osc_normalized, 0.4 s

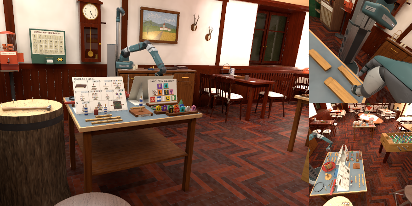R 399 -282 859, -17 -13 -98, -62 79 0, 19, tips 15 23 124, 16 71 126, 6 43 74. Base. Camera 373 -2818 1311, 3 97 -25, 100 -1 5

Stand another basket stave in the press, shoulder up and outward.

[0.001, 0.003, -0.001, 0.000, 0.000, 0.000, 0.60, 0.000, 0.000, 0.000, 0.000, 0.000, 0.000, 0.000, 0.000, 0.000, 0.000, 0.000, -0.220]
